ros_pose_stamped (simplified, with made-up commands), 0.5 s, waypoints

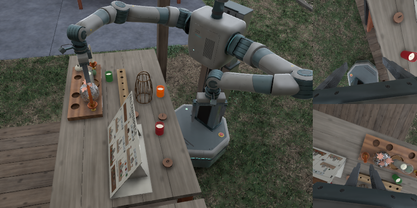R 807 -212 266, 0 1 -100, -37 -93 -1, 33. L 467 342 149, 0 1 -100, 74 -67 -1, 128. Base. Camera 1231 777 1065, -49 -52 -70, -74 68 2
right_pose: {position: {x: 0.8073, y: -0.2115, z: 0.2663}, orientation: {x: -0.982, y: 0.191, z: -0.001, w: 0.003}}
right_gripper: {position: 0.0327}
left_pose: {position: {x: 0.4673, y: 0.3423, z: 0.1491}, orientation: {x: -0.913, y: -0.408, z: -0.001, w: 0.003}}
left_gripper: {position: 0.1276}
base: {forward: 0.0000, left: 0.0000, turn_left: 0.000}

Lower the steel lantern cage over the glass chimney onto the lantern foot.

right_pose: {position: {x: 0.6435, y: -0.1560, z: 0.3024}, orientation: {x: -0.971, y: 0.238, z: -0.002, w: -0.001}}
right_gripper: {position: 0.0357}
left_pose: {position: {x: 0.4664, y: 0.3421, z: 0.1492}, orientation: {x: -0.913, y: -0.408, z: 0.001, w: 0.004}}
